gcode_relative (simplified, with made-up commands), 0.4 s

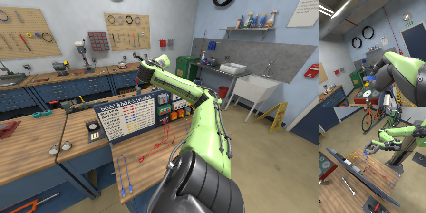R 426 -635 658, 60 -70 -38, -57 -71 41, 2, tips 12 35 123, 17 60 125, 7 45 63, -10 43 56. Base. Head -60 36. Camera 94 -76 816, 41 -70 -58, -86 -50 0

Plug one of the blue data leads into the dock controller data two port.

G91 G1 X9.5 Y8.4 Z-45.6 A-0.5 B1.8 C0.8 S0.0
